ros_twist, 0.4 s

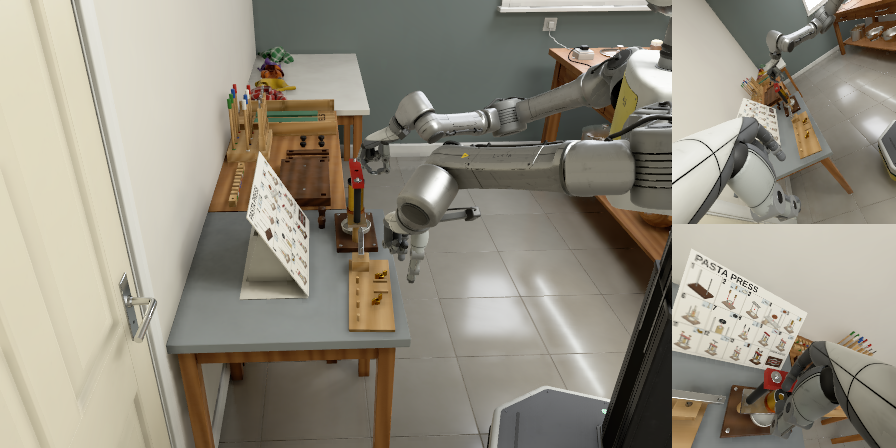R 716 -168 265, 0 -1 -100, 99 -12 0, 6, tips 17 35 122, 18 67 124, 7 48 70, -11 46 62. L 500 426 372, 0 -1 -100, -50 86 -1, 34, tips 13 -16 134, 16 -86 136, 7 -47 80, -11 -43 71. Base. Camera 344 1339 1007, 27 -82 -51, -95 -31 0

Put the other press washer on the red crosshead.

right_twist: {linear: {x: 0.130, y: -0.168, z: 0.004}, angular: {x: 0.00, y: 0.00, z: 0.69}}
right_gripper: {position: 0.000}
right_thumb: {thumb_x: 0.000, thumb_y: 0.000, thumb_z: 0.000}
right_index: {index_x: 0.000, index_y: 0.000, index_z: 0.000}
right_middle: {middle_x: 0.000, middle_y: 0.000, middle_z: 0.000}
right_ring: {ring_x: 0.000, ring_y: 0.000, ring_z: 0.000}
left_twist: {linear: {x: 0.000, y: 0.000, z: 0.000}, angular: {x: 0.00, y: 0.00, z: 0.00}}
left_gripper: {position: 0.034}
left_thumb: {thumb_x: 0.000, thumb_y: 0.000, thumb_z: 0.000}
left_index: {index_x: 0.000, index_y: 0.000, index_z: 0.000}
left_middle: {middle_x: 0.000, middle_y: 0.000, middle_z: 0.000}
left_ring: {ring_x: 0.000, ring_y: 0.000, ring_z: 0.000}
cmd_vel: {linear: {x: 0.000, y: 0.000}, angular: {z: 0.000}}
